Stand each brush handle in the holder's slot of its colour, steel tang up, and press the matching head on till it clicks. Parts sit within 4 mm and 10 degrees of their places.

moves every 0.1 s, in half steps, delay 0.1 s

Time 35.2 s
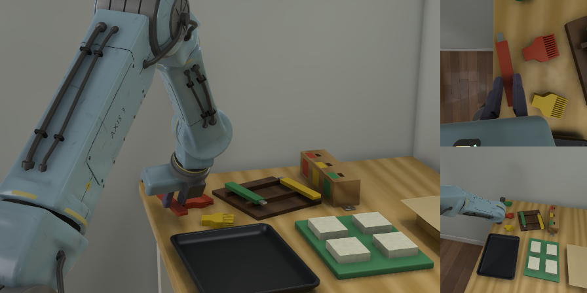C518 R478627558478583551591499542017e474529473

R500510500
hold
R500502500
hold
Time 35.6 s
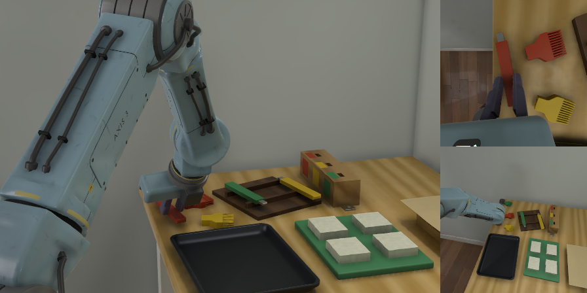C518 R477630558477583551591499542017e475531474

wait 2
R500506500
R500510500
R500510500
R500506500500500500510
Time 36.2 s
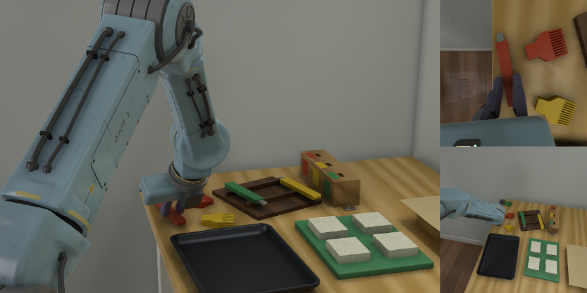C518 R478631558477583551591499542017e475531474

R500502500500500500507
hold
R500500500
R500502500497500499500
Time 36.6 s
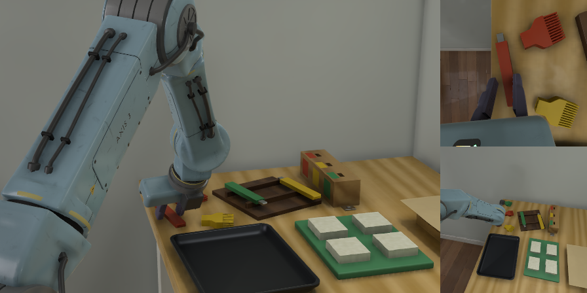C518 R477632558477583551591499542028e476532474

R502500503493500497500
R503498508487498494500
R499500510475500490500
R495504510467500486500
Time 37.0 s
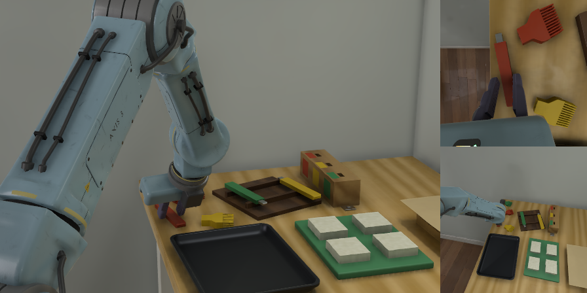C518 R478632558479586546591499543025e471532477

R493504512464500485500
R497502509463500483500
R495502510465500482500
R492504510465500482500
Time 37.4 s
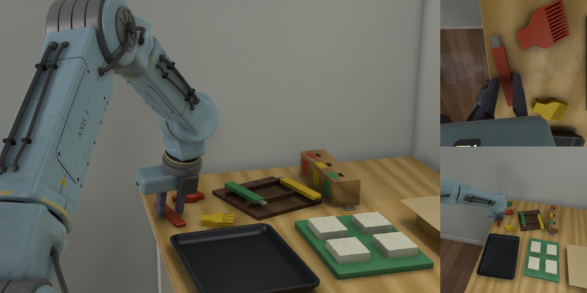C518 R477632561489597522590500543025e454538486

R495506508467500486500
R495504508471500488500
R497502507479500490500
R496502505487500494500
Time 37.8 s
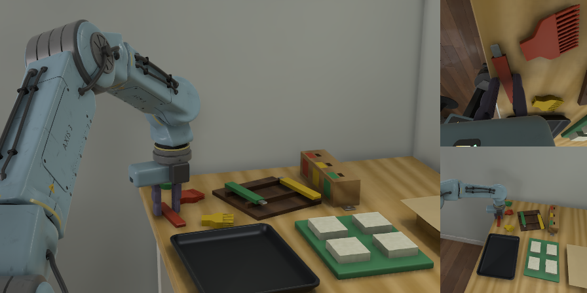C518 R476632563501600498590500543025e447550493

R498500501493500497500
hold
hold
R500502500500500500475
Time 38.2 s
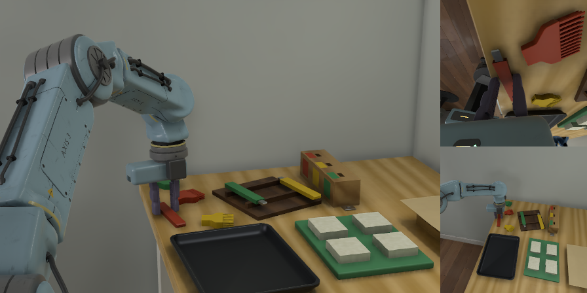C518 R475633563504600492590499543025e446554495

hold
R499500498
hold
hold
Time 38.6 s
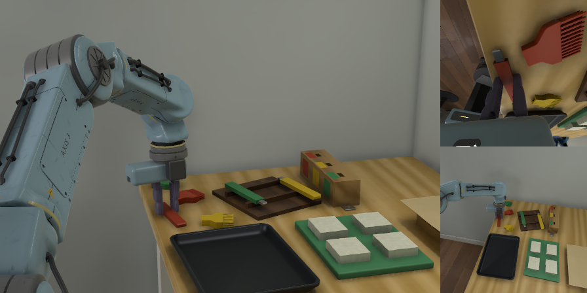C518 R475633563504600492590500543018e445553495

hold
R500484500502496499500
R503464501502492496500
R503436501501486490500
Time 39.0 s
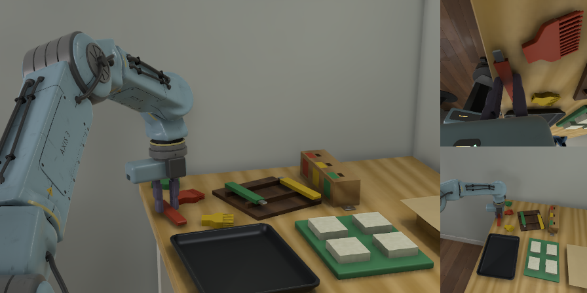C518 R475630563505600493589499545018e445553495

R503418501501478483500
R502418499501472480500
R504436500499466479500
R506466501494448483500
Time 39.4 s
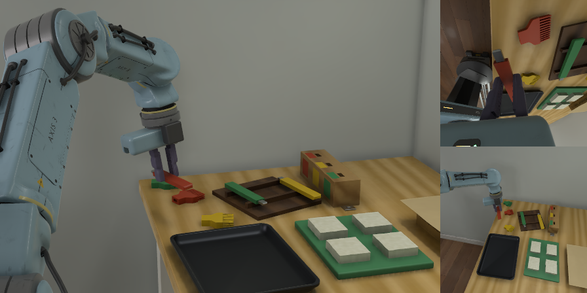C518 R476614563518598496579488560018e441544491

R504488502486426485500
R503498501479410485500
R503500501474402486500
R503498501469400485500
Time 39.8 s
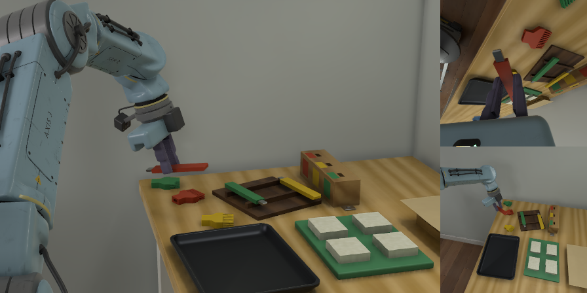C518 R477611563531595499531491595018e439541488

R504500500465398482500
R503500501463400483500
R503498501460402483500
R503498501456404481500
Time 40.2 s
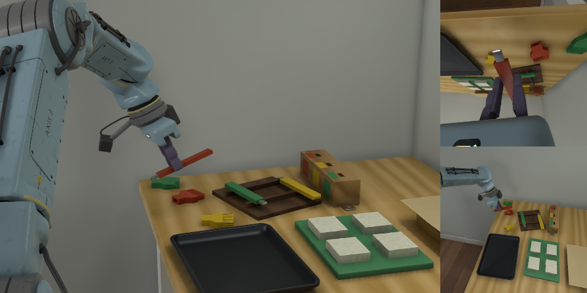C518 R478611564543590502457519588018e439538487

R503498501454406480500
R503498501450406478500
R504498500447408477500
R503500501444410476500
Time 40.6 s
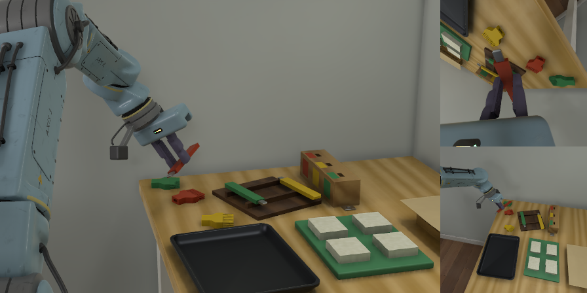C518 R478610564556582505418555518018e438537486

R503498501442412476500
R503498501440416477500
R503496501434416476500
R503498501433420474500
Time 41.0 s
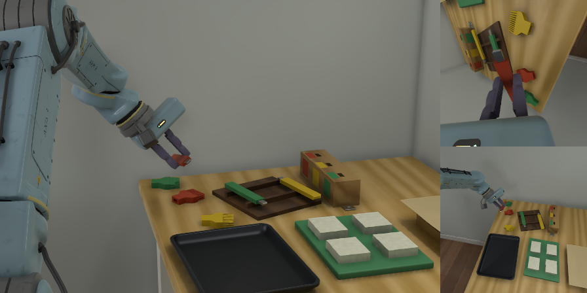C518 R479610564566575508437560451018e437537486

R500498500430422474500
R501498502433430474500
R506498501444444476500
R512496500465466480500
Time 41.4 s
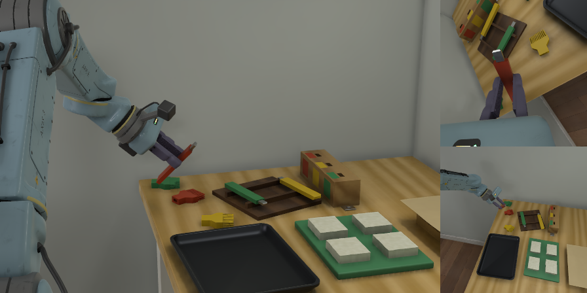C518 R479609564575566511488530405018e435537486

R520490501485484481500
R537486505495492482500
R554480506497494481500
R574476507497494481500
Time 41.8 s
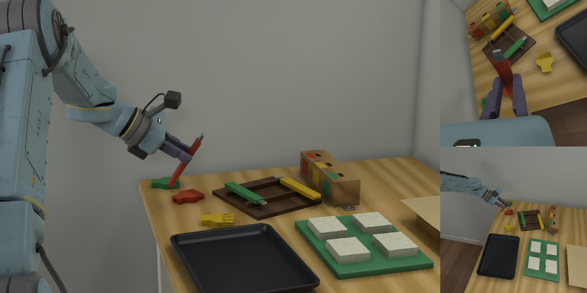C518 R485607565582555514505518402018e434538486

R585472509497494481500
R595472510497494481500
R600470511497494481500
R600470511497494481500
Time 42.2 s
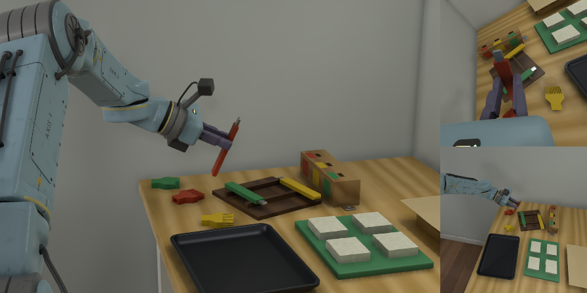C518 R504601567589543517511514402018e439541488

R602470510496494479500
R600474511497496481500
R599478512497496481500
R602486510496496479500e555538515
